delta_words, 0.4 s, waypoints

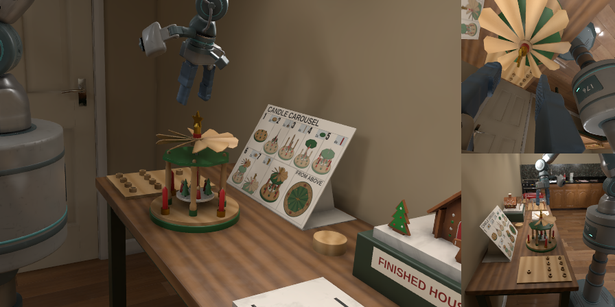R -111 166 1172, -26 94 22, -68 -2 -74, 60. Base. Camera 481, 1 25 97, 100 -5 0

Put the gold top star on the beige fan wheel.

R left 75 up 26 near 35 tipaway 0 B500500500
